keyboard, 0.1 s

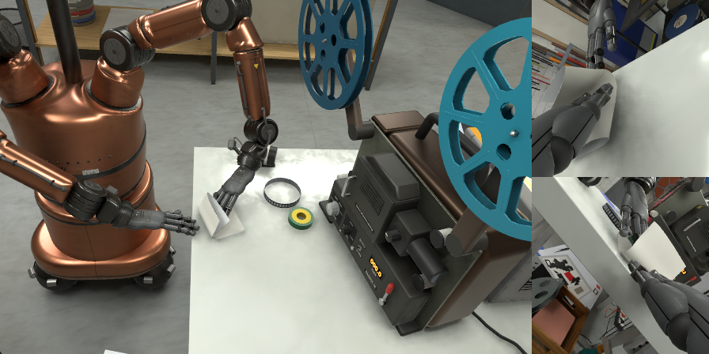R -158 854 667, 33 94 2, 94 -33 8, 25, tips 47 87 62, 23 120 81, 4 129 86, -15 122 82. L 4 834 764, 6 99 -15, 53 9 84, 23, tips 47 -87 63, 23 -118 83, 4 -128 86, -15 -121 82. Camera 1579, 7 68 73, 99 -11 0

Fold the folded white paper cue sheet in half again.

L> d3 r7 w3 x4
